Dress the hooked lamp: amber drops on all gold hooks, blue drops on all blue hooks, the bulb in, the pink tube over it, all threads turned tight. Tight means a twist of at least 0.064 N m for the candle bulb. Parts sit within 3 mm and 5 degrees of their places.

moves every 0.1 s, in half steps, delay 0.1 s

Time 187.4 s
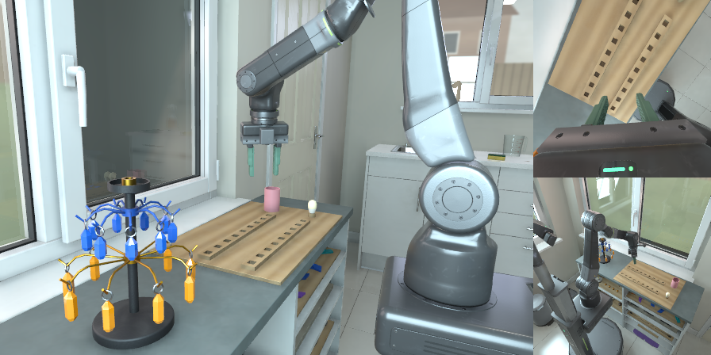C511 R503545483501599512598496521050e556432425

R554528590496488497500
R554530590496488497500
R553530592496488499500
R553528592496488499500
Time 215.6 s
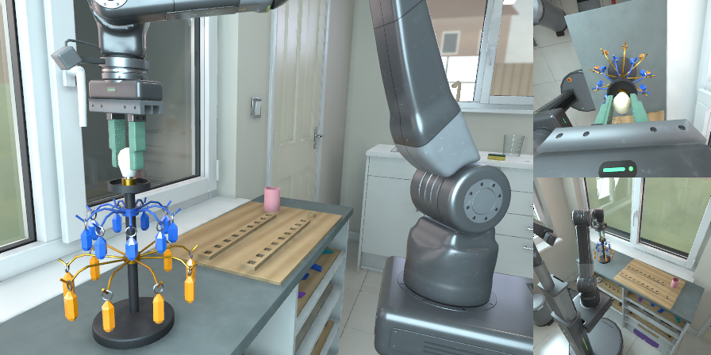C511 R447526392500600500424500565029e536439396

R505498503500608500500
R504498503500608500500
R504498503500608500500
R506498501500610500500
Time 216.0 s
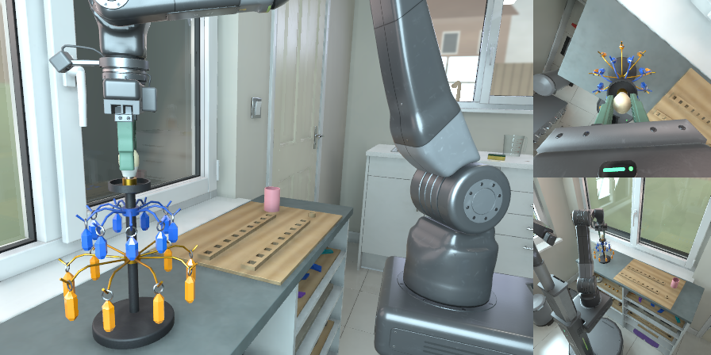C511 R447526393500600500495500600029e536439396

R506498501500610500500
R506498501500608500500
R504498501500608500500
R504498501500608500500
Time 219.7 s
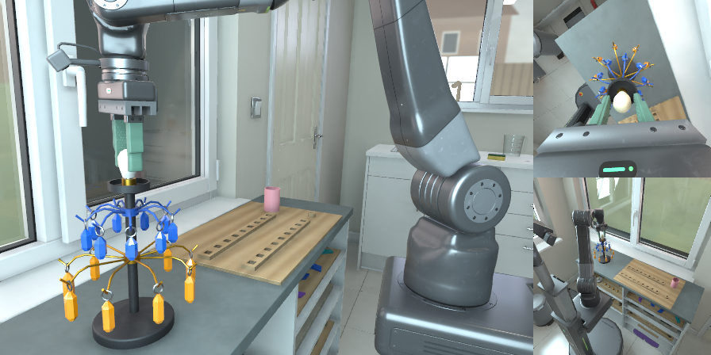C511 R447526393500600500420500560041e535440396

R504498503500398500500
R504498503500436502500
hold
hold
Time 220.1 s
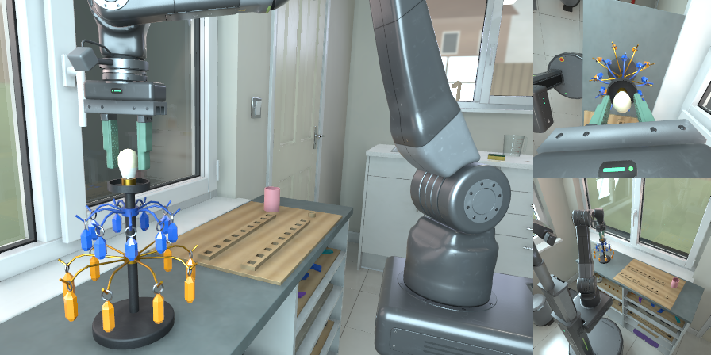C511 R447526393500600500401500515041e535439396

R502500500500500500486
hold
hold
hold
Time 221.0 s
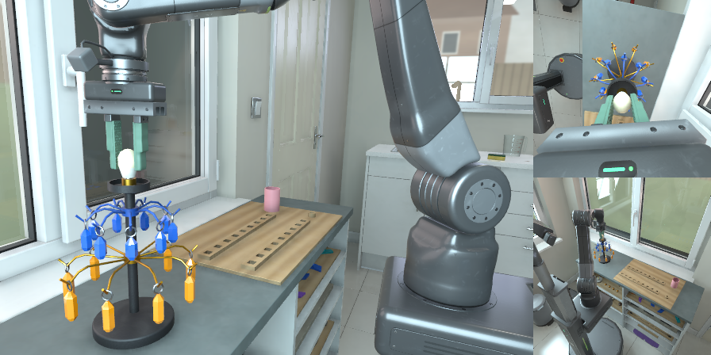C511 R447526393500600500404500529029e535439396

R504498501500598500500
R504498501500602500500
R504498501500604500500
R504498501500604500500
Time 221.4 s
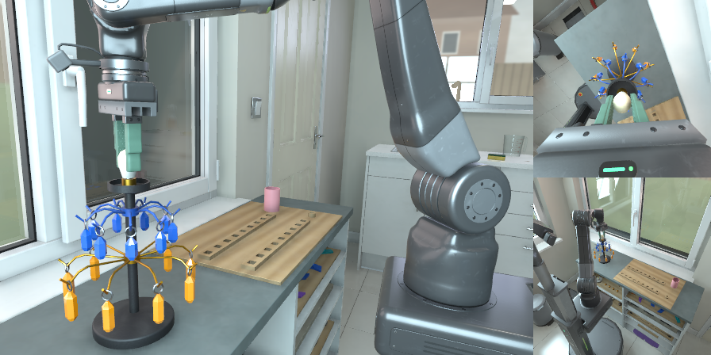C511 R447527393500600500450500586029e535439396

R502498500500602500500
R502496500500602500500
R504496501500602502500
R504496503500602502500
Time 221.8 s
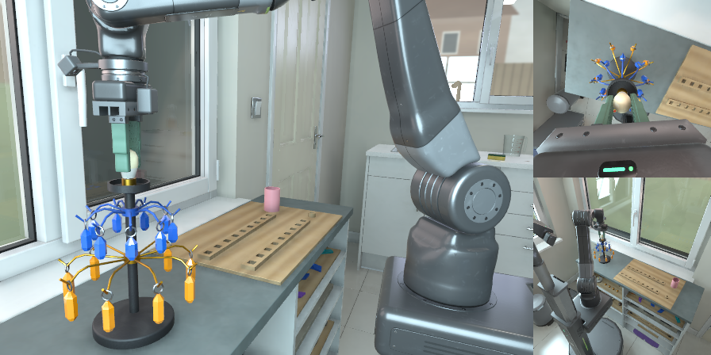C511 R447527393500600500524500597029e535439396

R502496502500604500500
R504496503500604500500
R504496501500602502500
R504496501500602502500
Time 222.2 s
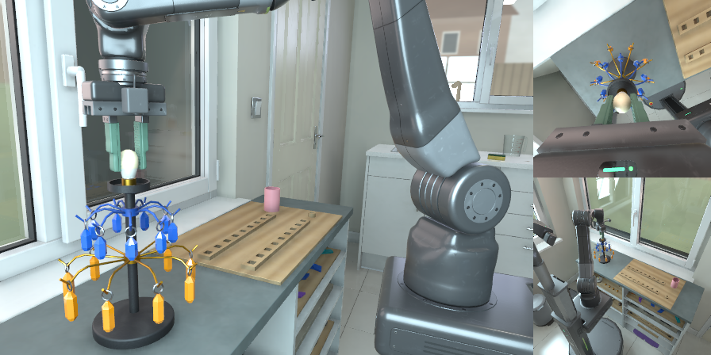C511 R447527393500600500585500553029e535439396

R504496503500602500500
R504496503500602500500
R504496503500604500500
R504496503500602502500
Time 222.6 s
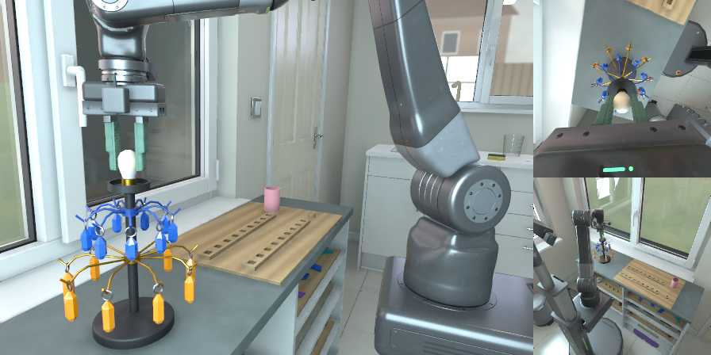C511 R447527393500600500598500479029e535440396

R504496503500588502500
R504496501500572500500
R504496501500566500497
R502498500500560500500
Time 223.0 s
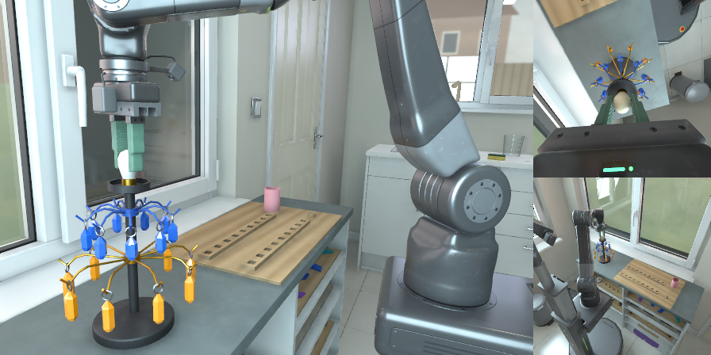C511 R447527393500600500570500428030e535439396

R502498500500538500500
hold
hold
R504498501500502500490
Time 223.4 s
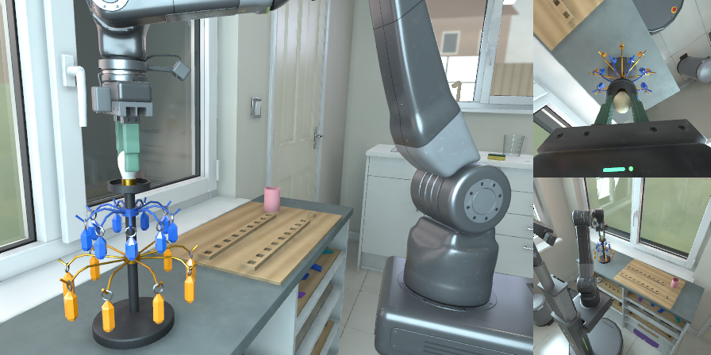C511 R447527393500600500557500418029e535440396

R504498501500502500490
R504498501500502500490
R504498501500512502500
R504498501500522502500
R504498501500518500500
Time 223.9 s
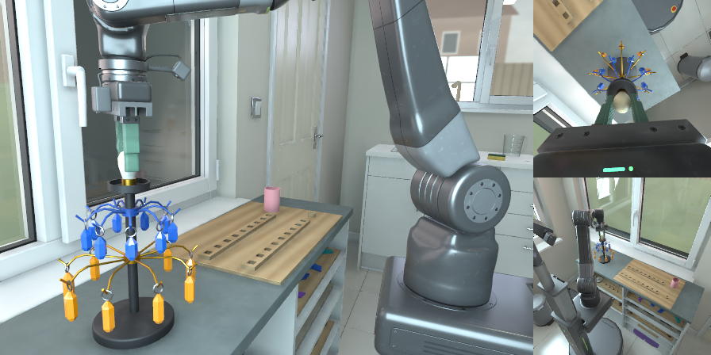C511 R447527393500600500553500415029e535439396

hold
R502498500500504500500
hold
hold
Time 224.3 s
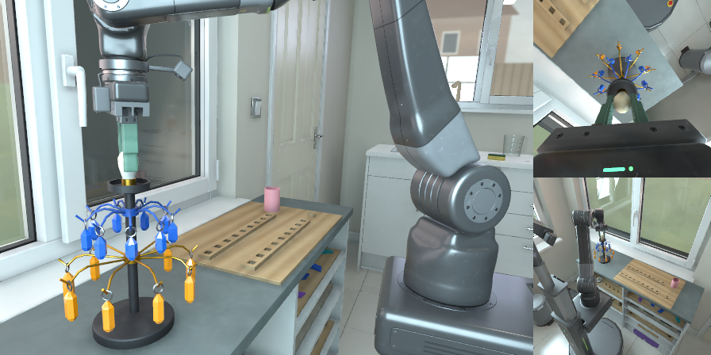C511 R447527393500600500549500413029e535439396

R502498500500502500517
hold
hold
hold
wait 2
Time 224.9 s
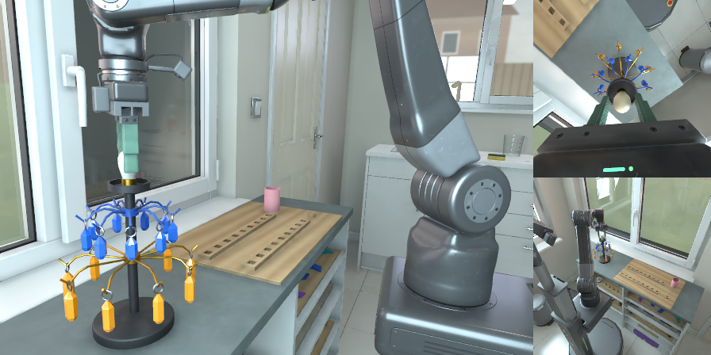C511 R447527393500600500548500412046e535440396

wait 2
R504474503500500500532
R505448507
R513436527500496500500
R524442554500490500500
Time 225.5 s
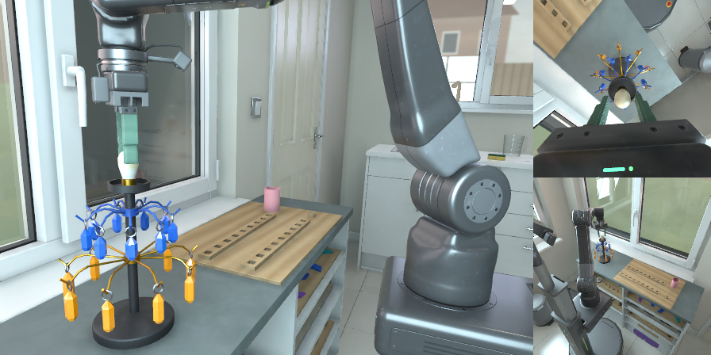C511 R447520394500600500548500412046e538438397

R533470582500486500500
R538502597500482500500
R541520604500480500500
R541522604500480500500
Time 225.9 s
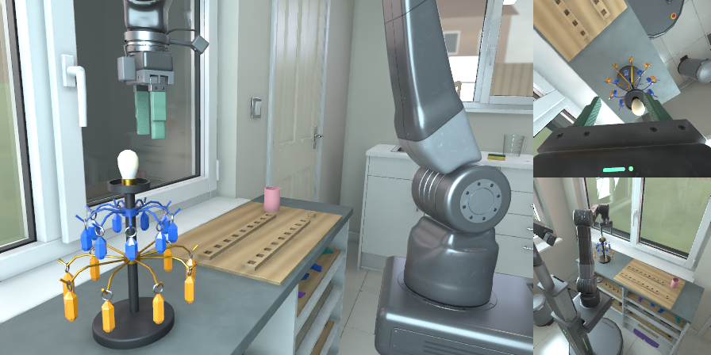C511 R453516412500600500558500419078e544435404

R541524604500482500500
R541524604500482500500
R539526603500480500500
R539526602502480500500
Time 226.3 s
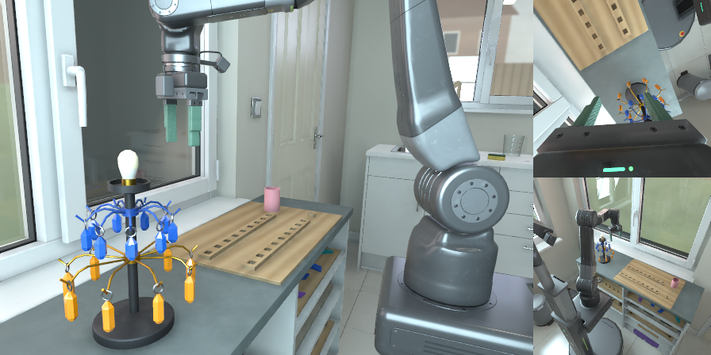C511 R462521434500600499569500428078e547434411

R539528602502482500500
R539528602500482500500
R539528602500482500500
R539530602502480500500
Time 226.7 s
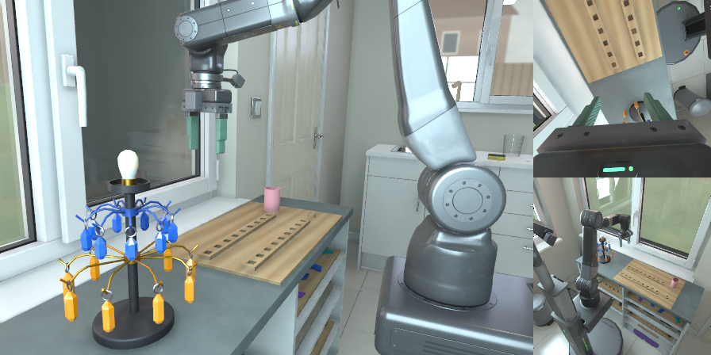C511 R470528457500600499579500439078e546434419

R539530600502480500500
R539530600502482500500
R539528602502482498500
R539528602500480500500
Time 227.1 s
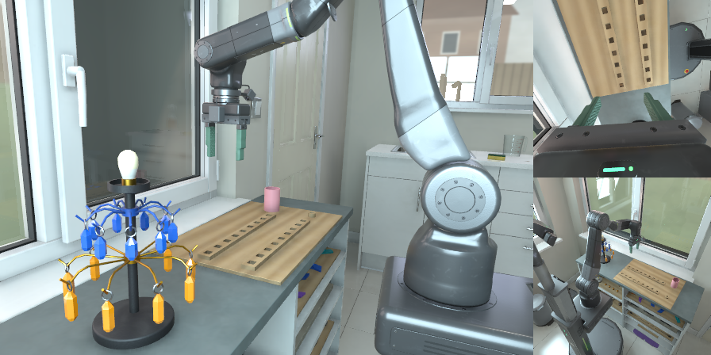C511 R478535479500600500587500451078e544437429

R539530600500480500500
R539530600502482500500
R537530599502482500500
R537528599502482500500
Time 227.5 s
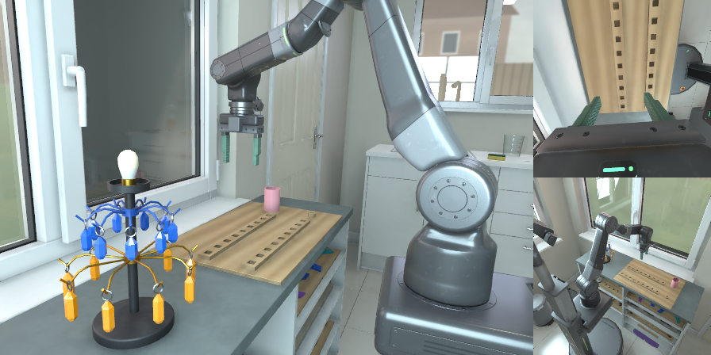C511 R487542504500600499594500465078e541442441

R537530599502482500500
R539530600500480500500
R539532600500480498500
R537532599502482498500
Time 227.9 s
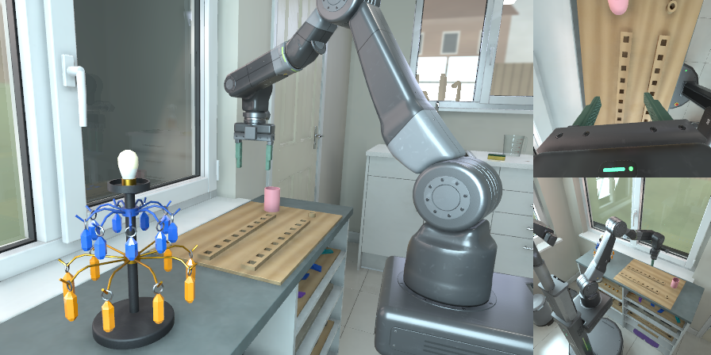C511 R494548523500600499597500478078e539450456

R536532597502482500500
R538532597502482500500
R538534597502482500500
R536534595500482500500
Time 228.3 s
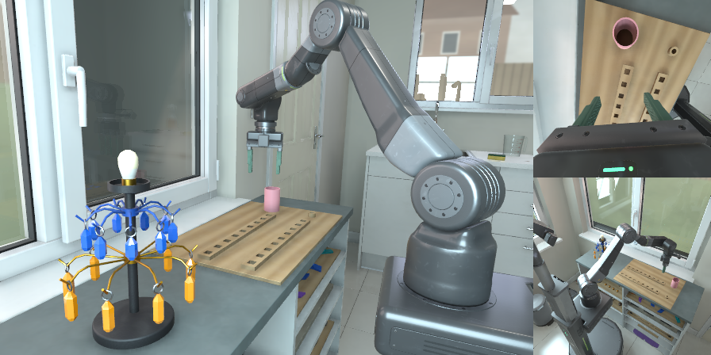C511 R502556545500600500600500491078e539461471

R537538593500482500500
R534542586502484500500
R523542560502488500500
R512536531
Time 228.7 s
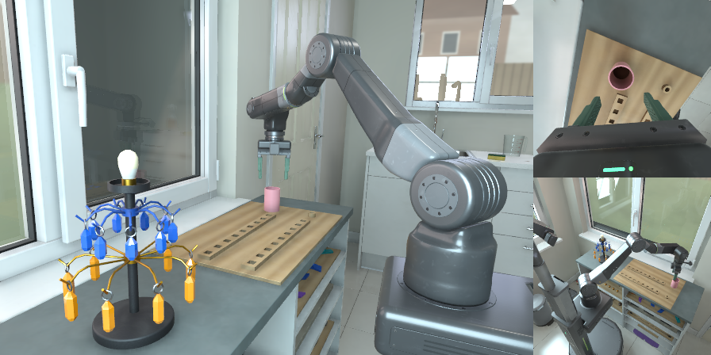C511 R509565565500600499600500504078e539475484

R504520509502498500500
hold
hold
hold
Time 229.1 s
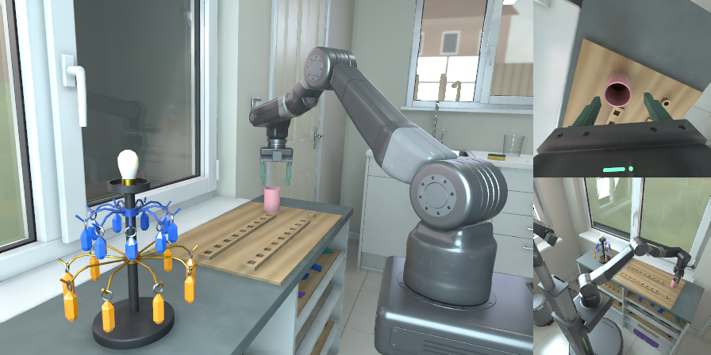C511 R510569568500600500600500506078e539477486

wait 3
R499496496
hold
R501498496
hold
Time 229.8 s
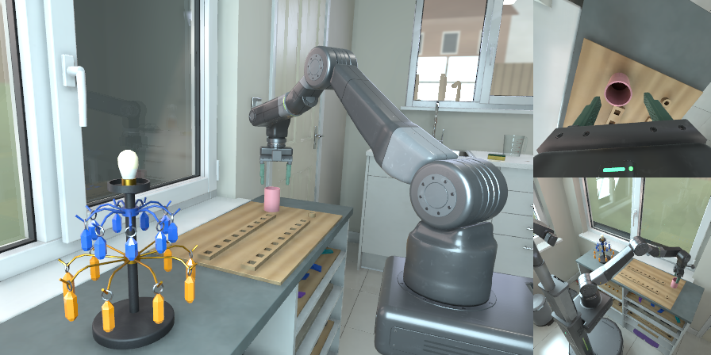C511 R510569567500600500600500506078e539476486

hold
R494516499
R487536502
R489544502
R496536499500500500474
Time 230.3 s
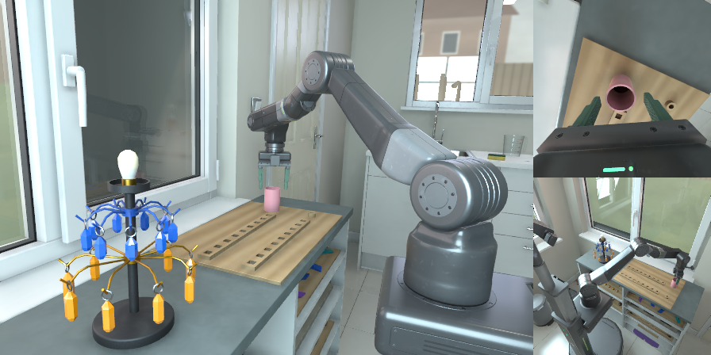C511 R508575568500600500600500506078e537481487

R501520496
R501508496
hold
hold
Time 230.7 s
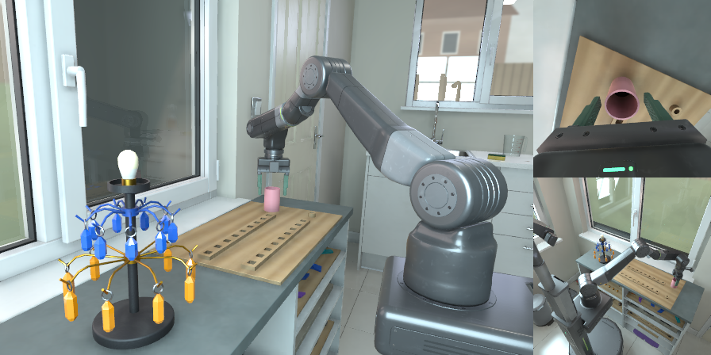C511 R508579568500600500600500506078e537482488

hold
hold
hold
hold
R500480498
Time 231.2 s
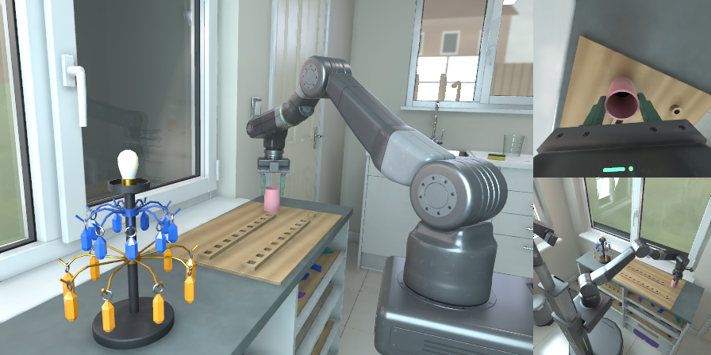C511 R508579568500600500600500506055e537482488

R499460494
R493438474
R485428450
R477432428
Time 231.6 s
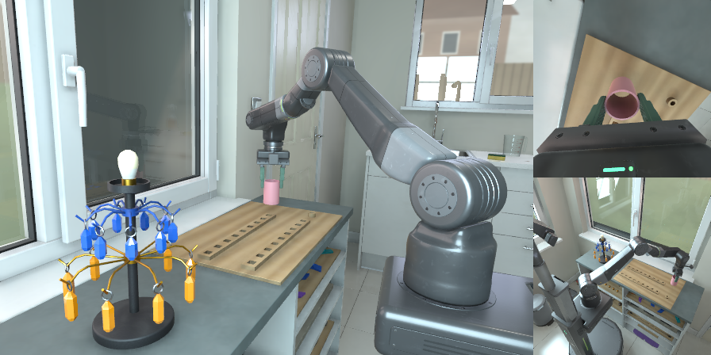C511 R506567563500600500600500506055e537473482

R472442413
R470450406
R470452404
R470454404
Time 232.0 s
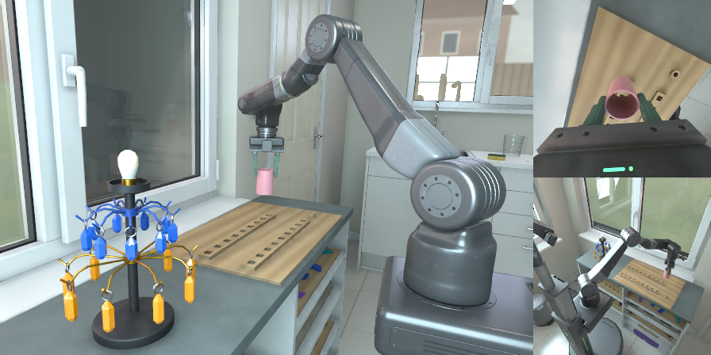C511 R500556544500600500600500506055e538459468

R468454404
R468454404
R468456404
R470456404
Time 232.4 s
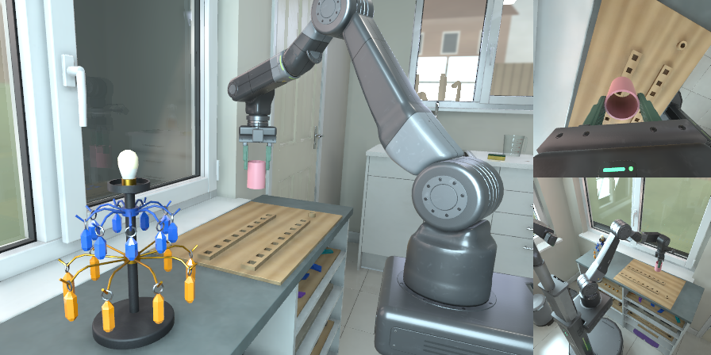C511 R492547523500600500600500506055e539448453

R468456404
R468458402
R468460402
R468458404
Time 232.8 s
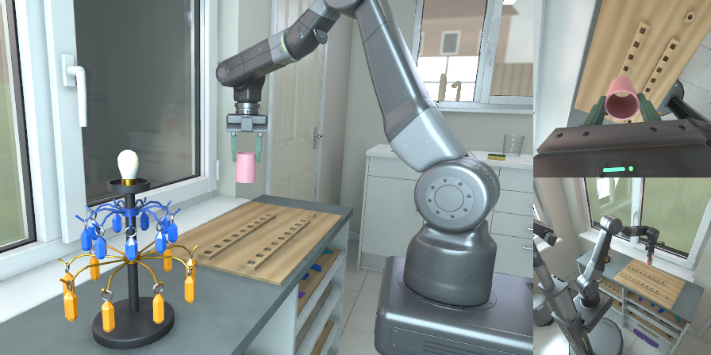C511 R484537500500600500600500506055e542441439

R468458404
R470460402
R468460402
R468460404
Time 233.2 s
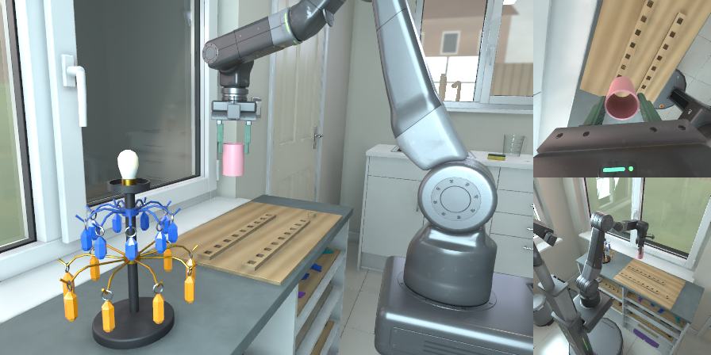C511 R478529482500600500600500506055e546436428

R468458404
R468458404
R470460404
R470460404
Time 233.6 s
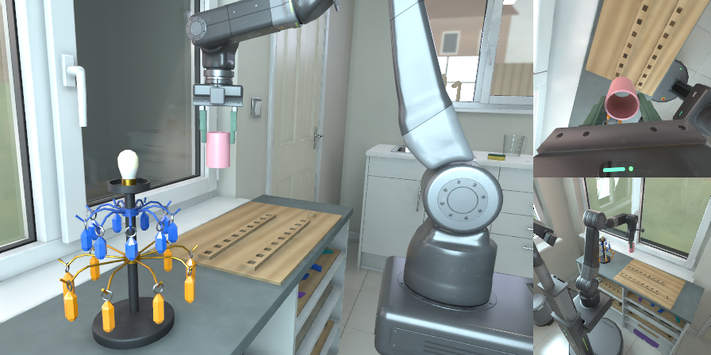C511 R471521461500600500600500506055e549434419

R468460404
R468460404
R468462404
R470462404
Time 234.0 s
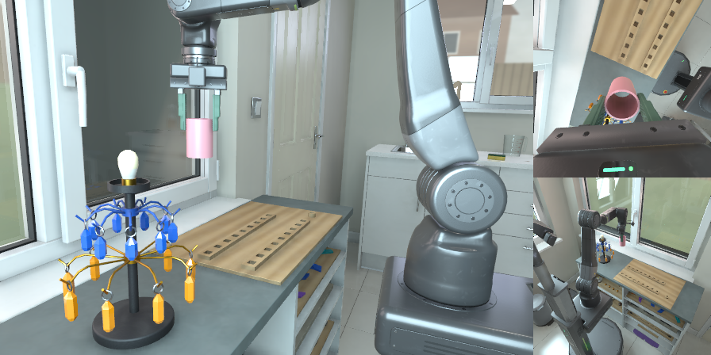C511 R463511437500600500600500506055e549433412

R470462404
R468464404
R468466402
R468468402
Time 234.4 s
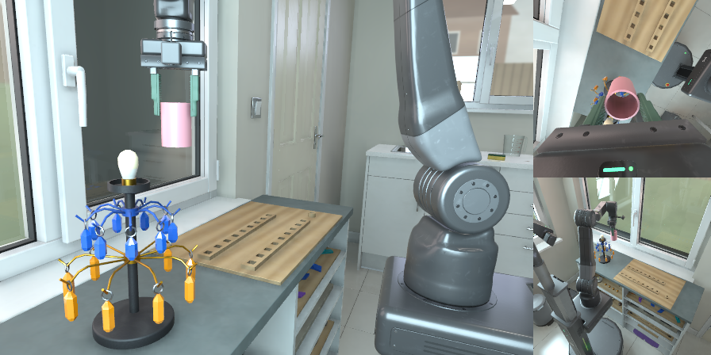C511 R456505419500600500600500506055e547433406

R468470402
R468478404
R471486409
R479500433
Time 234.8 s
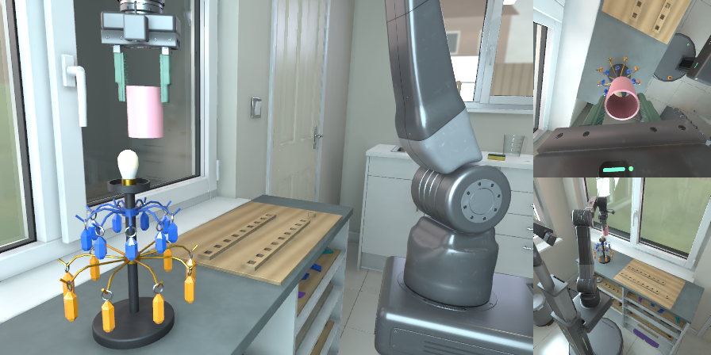C511 R449500398500600500600500506055e542436399

R489512461
R497512485
hold
hold
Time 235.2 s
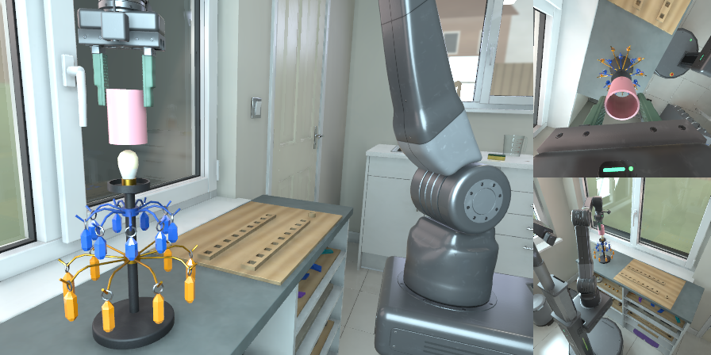C511 R447502392500600500600500506055e540437396

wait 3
R505498503
R505498505
hold
hold
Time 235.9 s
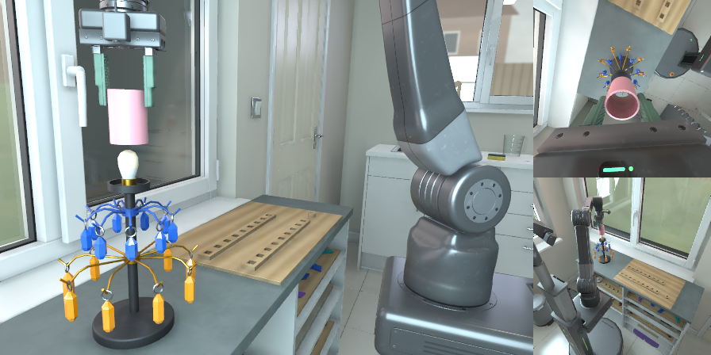C511 R447502393500600500600500506055e540437397

hold
R504528501
R502556500
R502564500
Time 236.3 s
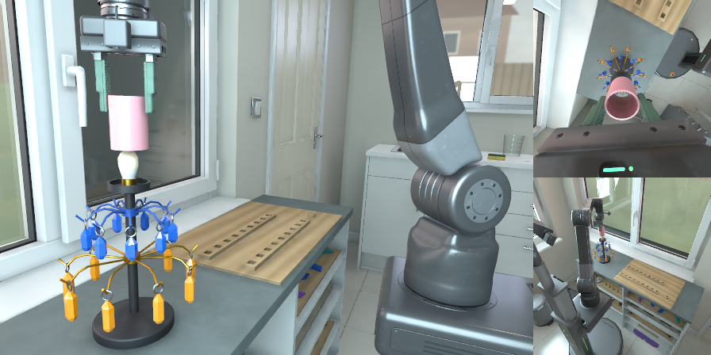C511 R447508393500600500600500506055e539437397

R502556500
R504534501
R504512501
R504500503
